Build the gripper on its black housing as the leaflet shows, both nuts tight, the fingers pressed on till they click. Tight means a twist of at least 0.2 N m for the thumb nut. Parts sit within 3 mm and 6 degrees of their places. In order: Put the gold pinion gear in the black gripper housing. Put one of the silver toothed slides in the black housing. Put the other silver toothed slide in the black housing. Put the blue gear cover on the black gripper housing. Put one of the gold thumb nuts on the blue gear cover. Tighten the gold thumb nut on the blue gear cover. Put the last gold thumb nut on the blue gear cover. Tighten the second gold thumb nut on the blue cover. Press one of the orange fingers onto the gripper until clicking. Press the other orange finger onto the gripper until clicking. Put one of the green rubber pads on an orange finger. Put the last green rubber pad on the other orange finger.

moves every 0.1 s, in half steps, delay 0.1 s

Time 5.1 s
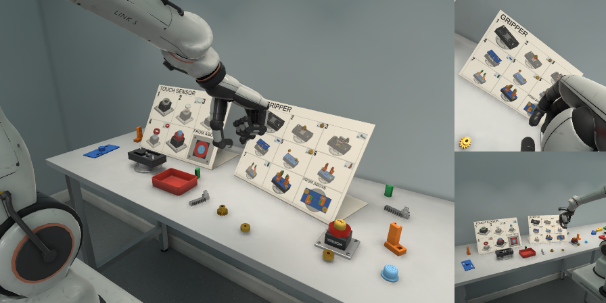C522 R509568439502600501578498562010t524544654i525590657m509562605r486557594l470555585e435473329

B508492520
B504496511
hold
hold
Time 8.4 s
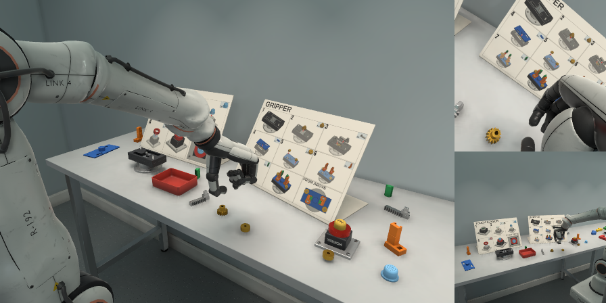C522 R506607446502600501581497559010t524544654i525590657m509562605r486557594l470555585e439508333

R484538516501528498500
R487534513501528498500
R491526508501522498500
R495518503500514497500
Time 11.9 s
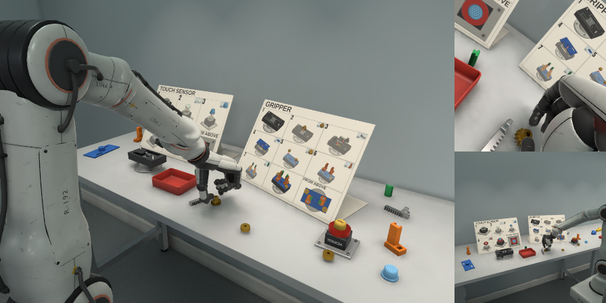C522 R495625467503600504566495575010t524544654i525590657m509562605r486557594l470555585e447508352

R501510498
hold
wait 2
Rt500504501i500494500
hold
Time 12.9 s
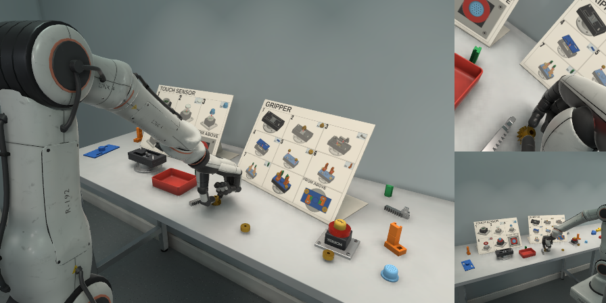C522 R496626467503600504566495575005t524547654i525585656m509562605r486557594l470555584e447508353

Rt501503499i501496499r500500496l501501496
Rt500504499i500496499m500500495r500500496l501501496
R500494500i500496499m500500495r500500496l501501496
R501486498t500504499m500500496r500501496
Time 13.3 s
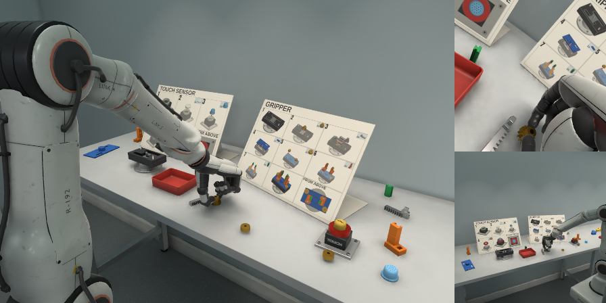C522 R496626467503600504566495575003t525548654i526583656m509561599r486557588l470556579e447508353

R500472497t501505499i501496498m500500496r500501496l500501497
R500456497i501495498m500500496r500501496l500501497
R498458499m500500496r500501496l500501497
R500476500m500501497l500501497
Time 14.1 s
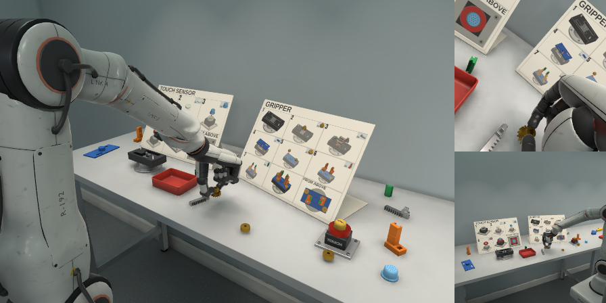C522 R496618467504600504566495575003t525548654i526582656m509563590r486559581l469559573e446508349

hold
R501496498
hold
hold
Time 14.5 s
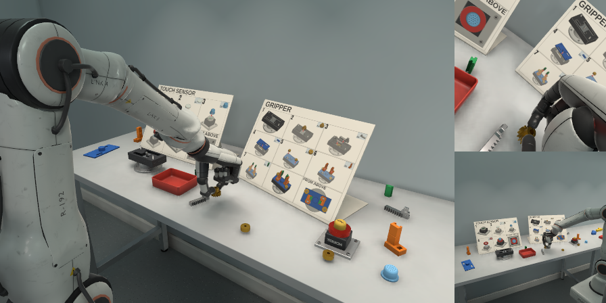C522 R496618467504600504566495575004t524548654i526582656m509564589r486561579l469559572e446508349

hold
R494474508
R482446519
R467420533500502500500
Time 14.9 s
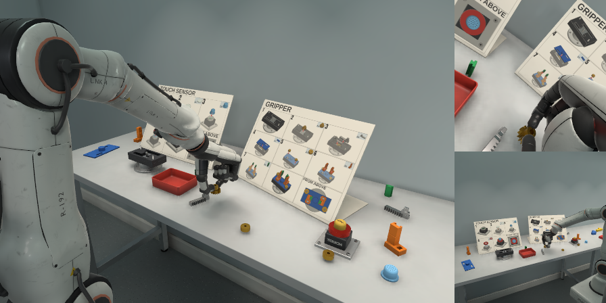C522 R494612469504600504566494575004t524548654i526582656m509564589r486561579l469559572e445508348

R456412544500504500500
R445416556499504502500
R436430564499504502500
R428446570500504500500
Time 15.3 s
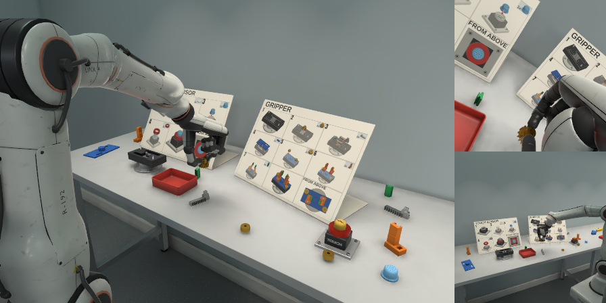C522 R483595481504600504569495572004t524548654i526582656m509564589r486561579l469559572e445508352

R422458575500504500500
R419474575499504502500
R416486578500504503500
R416498578502504501500
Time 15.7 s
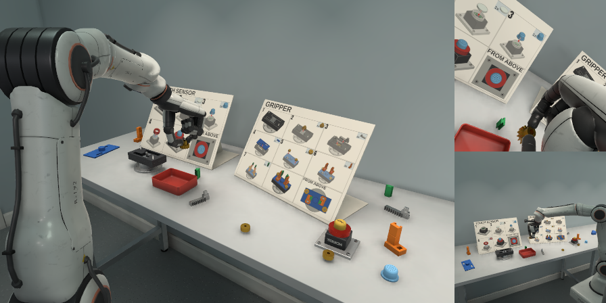C522 R465589499504600503572495569004t524548654i526582656m509564589r486561579l469559572e443512367

R417506577503504500500
R415514577502504501500
R416520576502504501500
R419528575502504501500
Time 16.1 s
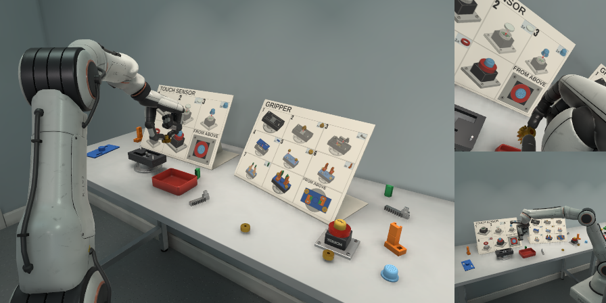C522 R447592516504600503575495566004t524548654i526582656m509564589r486561579l469559572e436521386

R423536571503504500500
R433542561502504501500
R446538549503504503500
R466530534
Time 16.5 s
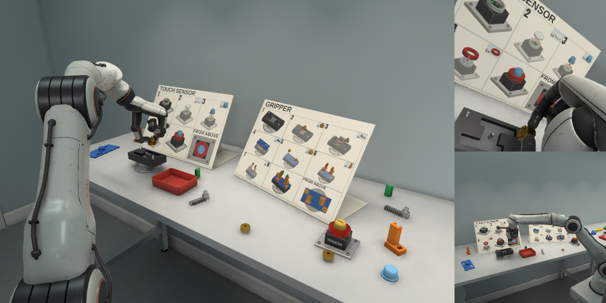C522 R432601530504600503577495564004t524548654i526582656m509564589r486561579l469559572e429534402

R479520519503500500500
R491508508
hold
R503498497502500501500
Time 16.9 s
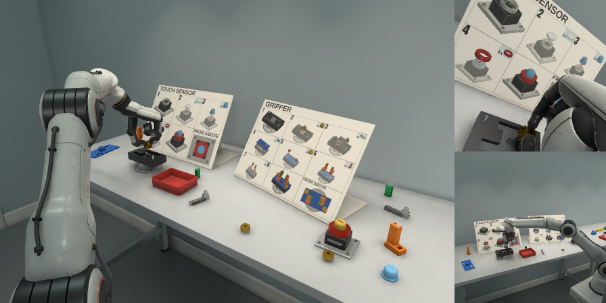C522 R429604533505600503577494563004t524548654i526582656m509564589r486561579l469559572e427538405

R503496497
hold
hold
hold
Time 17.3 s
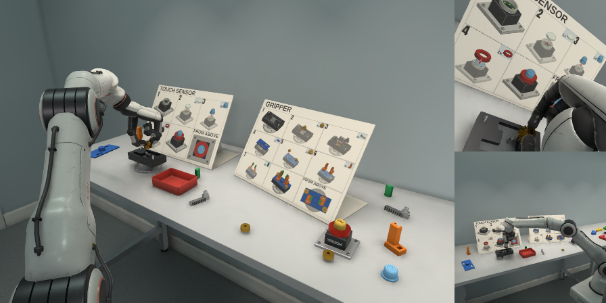C522 R429604533504600504577494563004t524548654i526582656m509564589r486561579l469559572e427538405

hold
R501496496
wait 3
R498498499
R496498502
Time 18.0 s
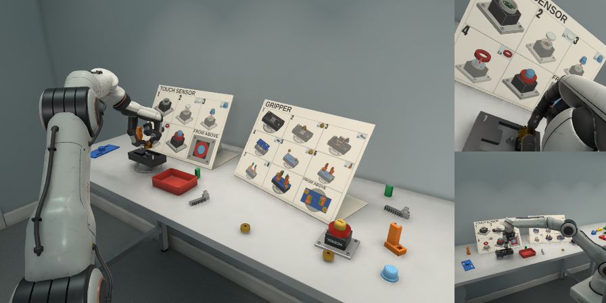C522 R429604533504600504577494563004t524548654i526582656m509564589r486561579l469559572e427538405

R492498504
R492498504
R493498502
R493500502
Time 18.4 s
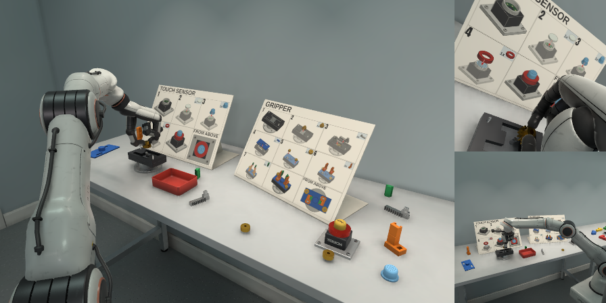C522 R427604535504600504577494563004t524548654i526582656m509564589r486561579l469559572e427540406

R493502502
R496504502
R497506500
R498506499
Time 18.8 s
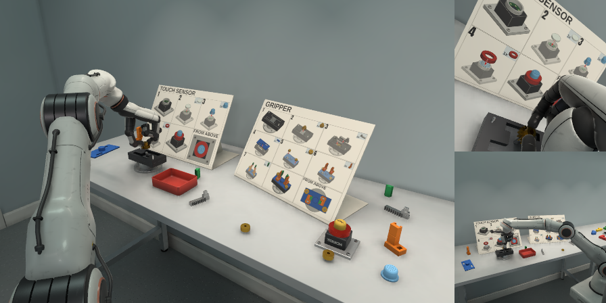C522 R426606536504600504577494563004t524548654i526582656m509564589r486561579l469559572e426541407

R500508497
R501508498
R501506498500502500500
R503506497
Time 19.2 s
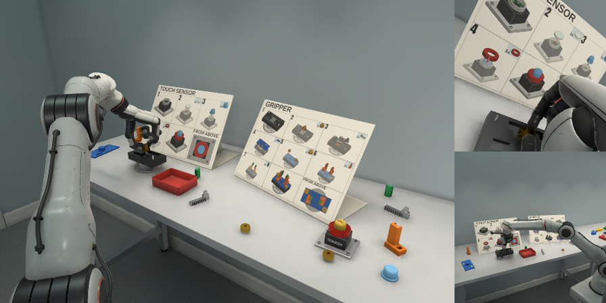C522 R426608536504600503578494563004t524548654i526582656m509564589r486561579l469559572e426542408

R501508496
R500508497
R500506497t502505498
R501506498
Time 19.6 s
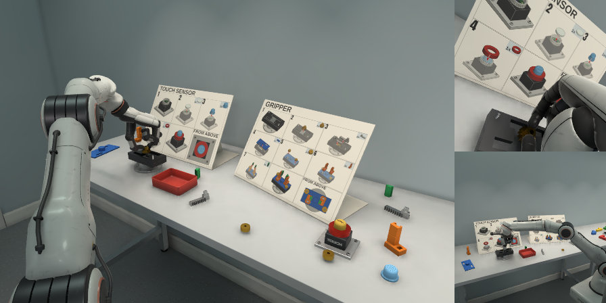C522 R426610535504600503578495563004t524548654i526582656m509564589r486561579l469559572e426542408

R501506498
R501508498
R501508496
R501506496
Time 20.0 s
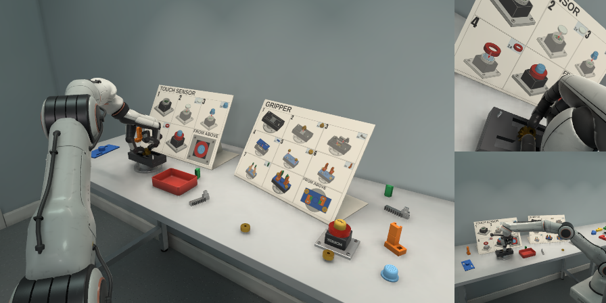C522 R426612535504600503578494563004t525548654i526582656m509564589r486561579l469559572e426542408

R500506497
R501506498
R501506498
hold
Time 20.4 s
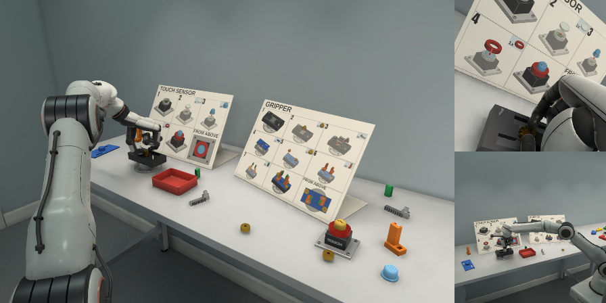C522 R426614535504600503578495563004t525548654i526582656m509564589r486561579l469559572e426542408

R500498497
hold
hold
Rt500503499i500498499
Rt501500500i500499500
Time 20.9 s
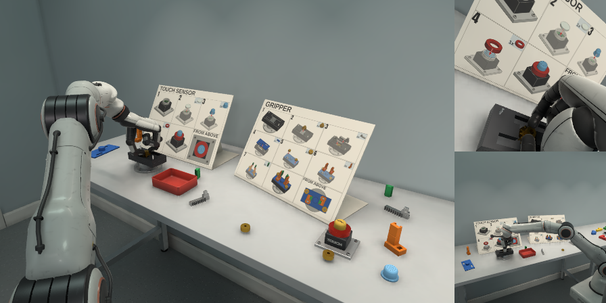C522 R426614535504600504578494563004t525548654i526582656m509564589r486561579l469559572e426542408

Rt500499500i500501500
Rt500498500i500501500
Rt500498500i500502500
Rt500498500i500502500
hold
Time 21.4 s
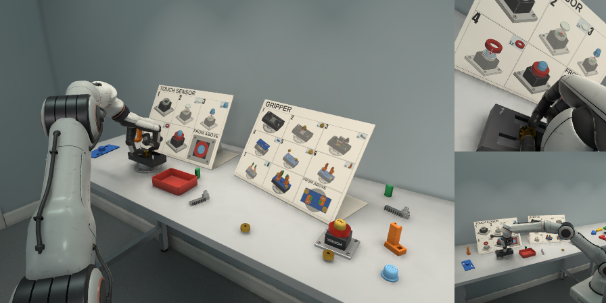C522 R426614535504600503578494563008t525545654i525585657m509564589r486561579l469559572e426542408

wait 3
R501494498
R501486498
R500474497t500501500i500502500m500499506r500498505l501498504
R500462497m500499508l500498505
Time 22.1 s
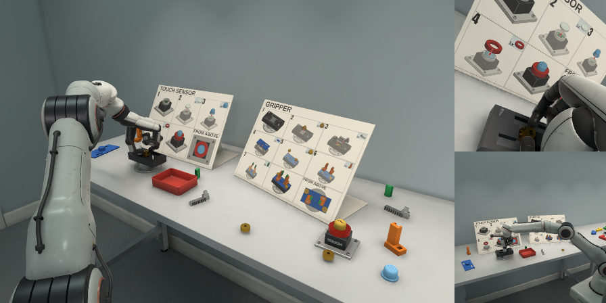C522 R426613536504600503578495563009t525545654i525586657m509564589r486561579l469559572e426542408

R512456489t499500500m500500508r501496506l500497505
R531456476m500500508r500498507l500499506
R552450460502502501500m500499507r500499506l501499505
R571442440502504501500m500500503r499501505l501500505
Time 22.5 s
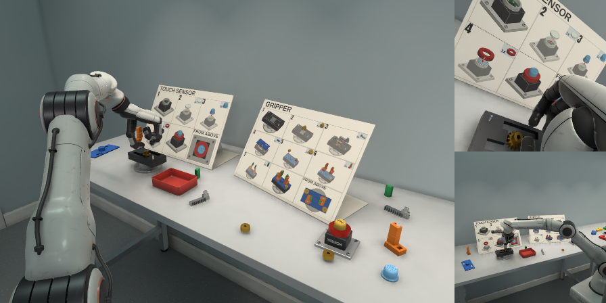C522 R430604532504600504578494563009t524545654i525588657m509563601r486557589l469556580e429535402

R586442426502504501500m500500503r500500503
R590448421502504501500r500500503l501500502
R591456419502506501500
R593462416500506500500m500500501l500500501
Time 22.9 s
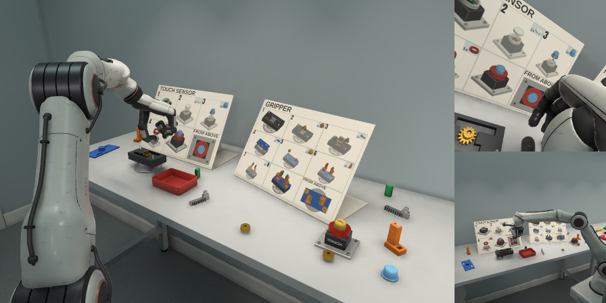C522 R448593517503600506580494560009t524545654i525588657m509562605r486557593l470555584e437519384

R595468415500504500500
R593474416500504500500
R595478415500506500500
R595480415502506501500
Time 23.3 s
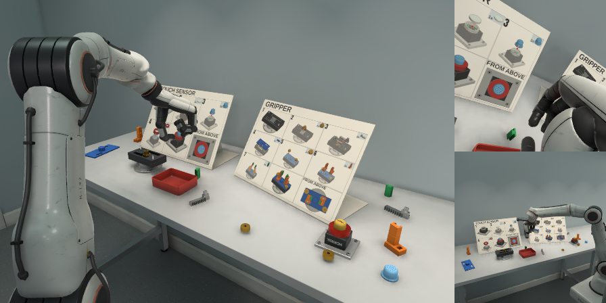C522 R468587499502600507581494558009t524545654i525588657m509562605r486557594l470555585e443511365

R596484416502504501500
R599486416502504501500
R596488419502504501500
R599488419500504500500
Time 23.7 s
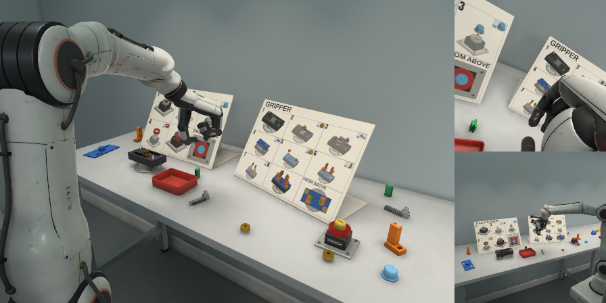C522 R489584481500600510583494555009t524545654i525588657m509562605r486557594l470555585e445508349

R602490418500504500500
R602492421503506500500
R603494424503506500500
R603496427503504500500
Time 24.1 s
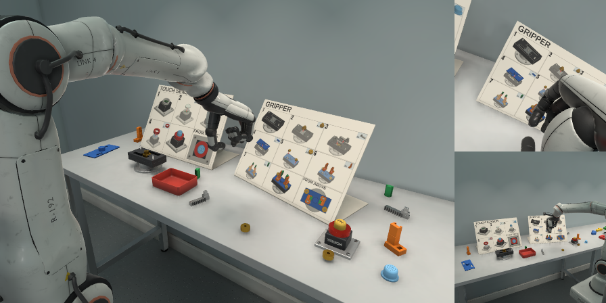C522 R511582463499599512585495553009t524545654i525588657m509562605r486557594l470555585e443507340

R605498431503504500500
R610498431
R609500435503502500500
R609502438503504500500
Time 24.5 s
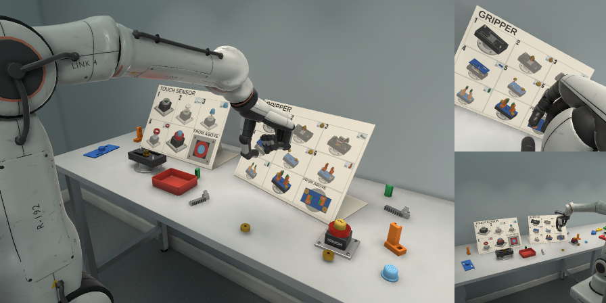C522 R534582448498599514586495551009t524545654i525588657m509562605r486557594l470555585e443507340

R611504442503504500500
R616506446503502500500
R619510451503502500500
R620514457503502500500
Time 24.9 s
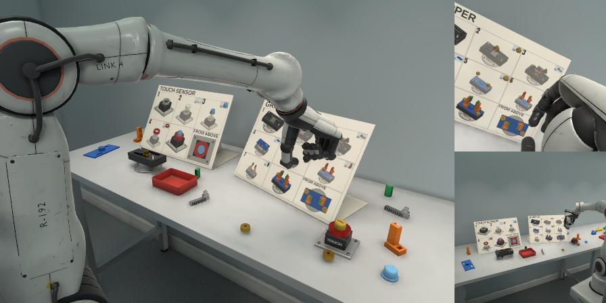C522 R558583436496599516586495550009t524545654i525588657m509562605r486557594l470555585e453508346

R619518464503502500500
R620522472504500498500
R622528482504500498500
R620534491503500500500
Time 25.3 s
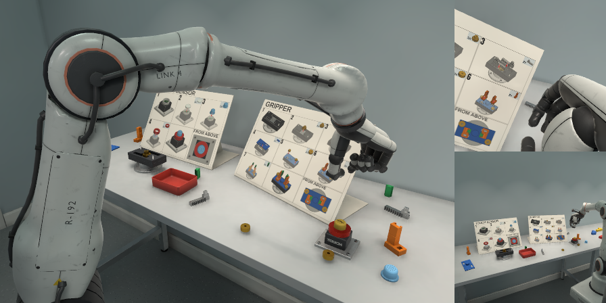C522 R585588428494598518586495550009t524545654i525588657m509562605r486557594l470555585e472513353

R618540502504498498500
R616548514504498498500
R604556525504496498500
R594560534504496498500
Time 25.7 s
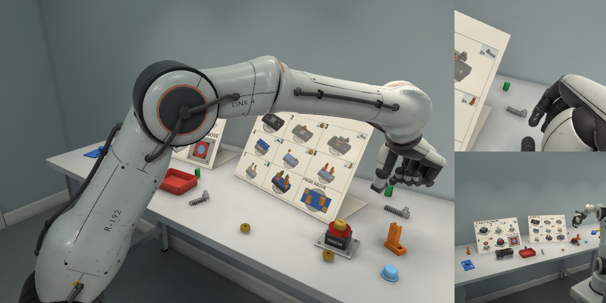C522 R610597429492598520585496552009t524545654i525588657m509562605r486557594l470555585e496528359

R586562538504496498500
R569558539504496498500
R553550536503496497500
R537536531
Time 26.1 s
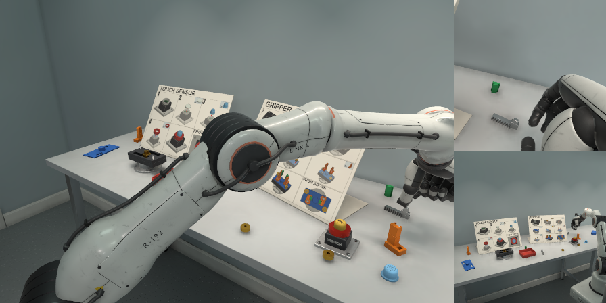C522 R628611436490597521583497556009t524545654i525588657m509562605r486557594l470555585e513549365

R519522521503500497500
R505508512503500497500
hold
R497496503
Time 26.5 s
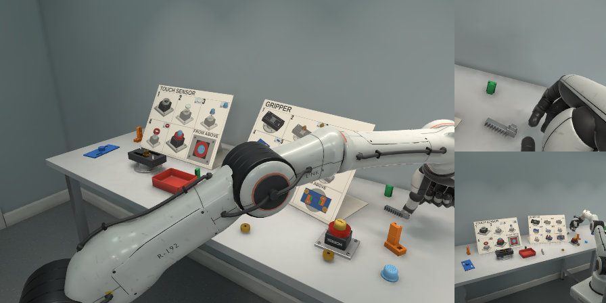C522 R632615439491597521582495557009t524545654i525588657m509562605r486557594l470555585e516555366

hold
R496500507
R495506525500502500500
R493512536500504500500
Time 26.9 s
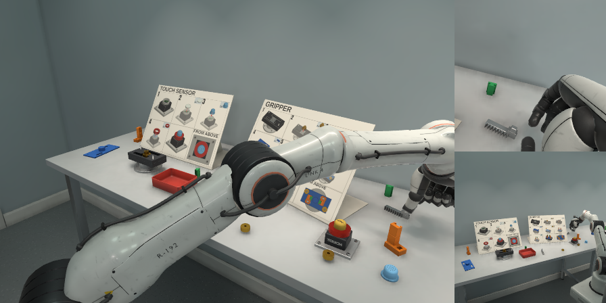C522 R632616440491597522582495556009t524545654i525588657m509562605r486557594l470555585e516556368

R493518536
R494522526501502498500
R496526515501502498500
R496524505
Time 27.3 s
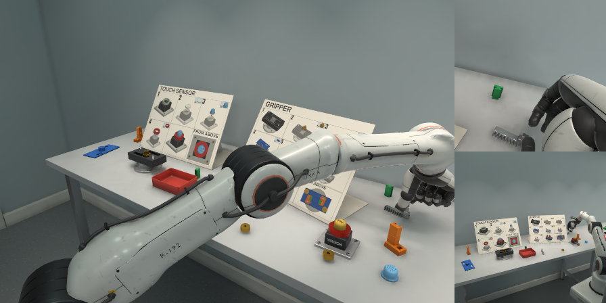C522 R631620447492597522584495555009t524545654i525588657m509562605r486557594l470555585e516558370

R497522500
R498516499500502500500
hold
hold
